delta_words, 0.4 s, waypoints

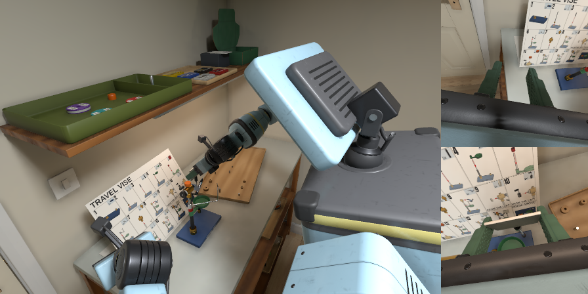R -124 546 799, -62 70 35, 49 0 87, 69. L -249 464 355, -56 62 55, 70 0 71, 40. Base. Camera 782, -2 48 88, 100 4 0

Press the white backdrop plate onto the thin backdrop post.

R right 1 down 10 tipaway 0 close 10 L right 0 B500500500
